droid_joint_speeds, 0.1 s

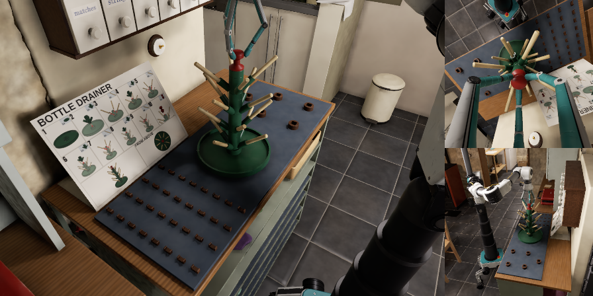R joints 116 65 -100 124 106 -94 45, 471 -288 375, 3 2 -100, 97 24 3, 31, tips 0 -21 199, 18 12 199, -21 12 199. Torso joints 532. Camera 333 480 723, 17 -73 -66, -97 -23 0

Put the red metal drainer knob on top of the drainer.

[0.00, 0.00, 0.00, 0.00, 0.00, 0.00, 0.00, 0.90, 0.000, 0.000, 0.000, 0.000, 0.000, 0.000, 0.000, 0.000, 0.000, 0.000]
